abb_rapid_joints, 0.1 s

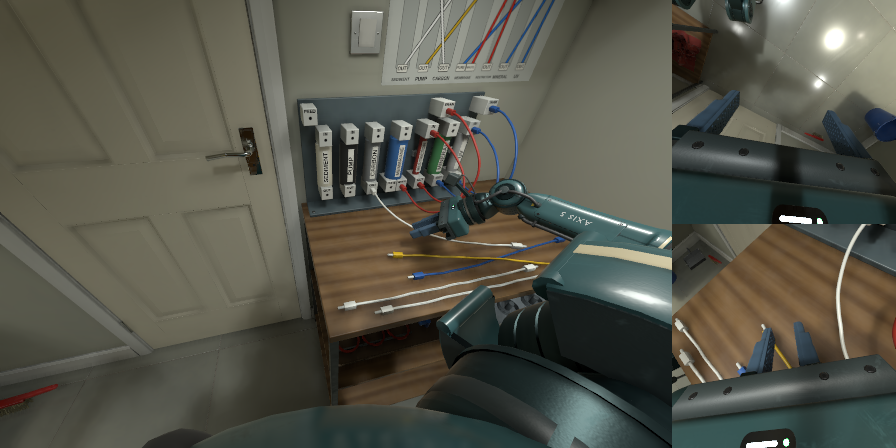R joints 109 116 -115 108 -63 51 -54, 364 -483 82, 63 40 -66, 53 -85 0, 27. L joints 150 89 -124 125 -74 110 -142, 301 379 210, 0 -1 -100, 1 100 -1, 110. Torso joints 319. Base. Head -34 38. Camera 101 -48 460, 65 -44 -61, -56 -83 0
T_ROB_R: MoveAbsJ [109.1,116.5,-114.8,108.0,-63.0,50.5,-53.5], vmax, fine, tool0;
T_ROB_R: g_MoveTo 26.6;
T_ROB_L: MoveAbsJ [149.8,89.1,-123.8,125.0,-73.6,110.2,-141.7], vmax, fine, tool0;
T_ROB_L: g_MoveTo 110.0;
Set_torso [319.2];
Set_base [0.0,0.0,0.0];
Set_head [-33.9,37.9];

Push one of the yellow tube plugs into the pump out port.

T_ROB_R: MoveAbsJ [109.6,118.4,-115.8,107.0,-59.1,56.2,-63.3], vmax, fine, tool0;
Set_base [0.2,-0.1,0.0];
